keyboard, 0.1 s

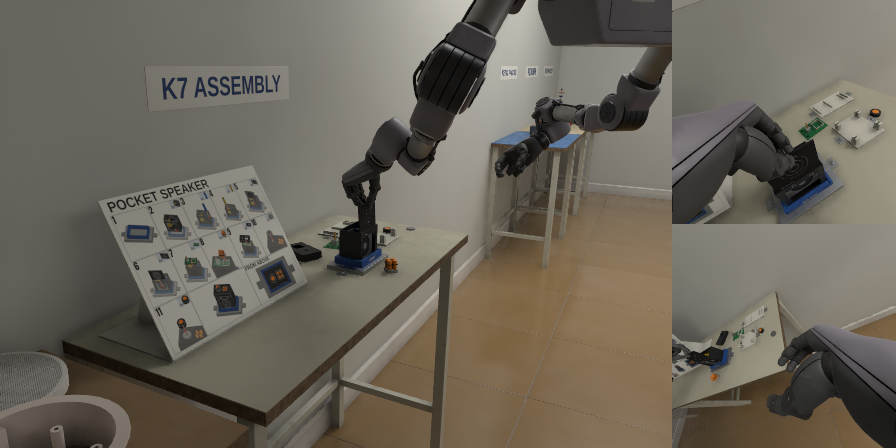R 520 297 1672, -43 41 -80, -66 46 59, 43, tips 15 18 124, 23 76 126, 5 76 125, -11 40 66, -27 37 59. L 75 329 1354, 12 95 27, 81 6 -59, 0, tips 15 -39 123, 21 -53 125, 5 -50 125, -12 -42 56, -28 -40 51. Base. Camera 491, 0 27 96, 100 0 0

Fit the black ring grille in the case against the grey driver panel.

L> f2 s1
